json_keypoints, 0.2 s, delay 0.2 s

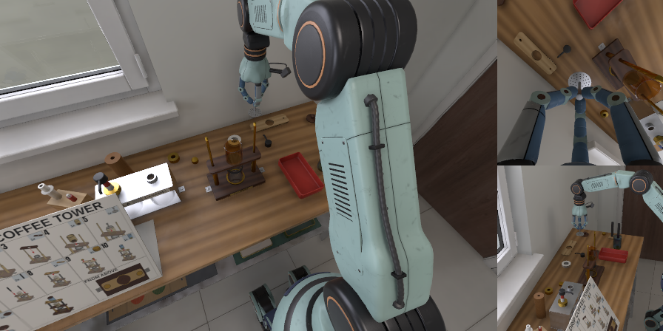R 568 -69 264, 0 -2 -100, -33 94 -2, 8, tips 0 -13 146, 9 6 145, -10 6 146. Base. Camera 41 181 713, 53 -23 -81, -40 -92 0
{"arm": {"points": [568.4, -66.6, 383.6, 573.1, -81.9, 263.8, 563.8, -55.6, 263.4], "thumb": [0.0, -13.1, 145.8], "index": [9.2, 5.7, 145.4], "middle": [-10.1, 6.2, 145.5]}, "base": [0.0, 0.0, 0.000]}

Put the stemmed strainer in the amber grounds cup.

{"arm": {"points": [501.6, 20.3, 400.9, 506.1, 9.1, 281.1, 497.0, 26.9, 280.8], "thumb": [0.0, -5.4, 142.0], "index": [0.5, 0.5, 140.6], "middle": [-1.2, 1.2, 140.5]}, "base": [0.0, 0.1, 0.000]}
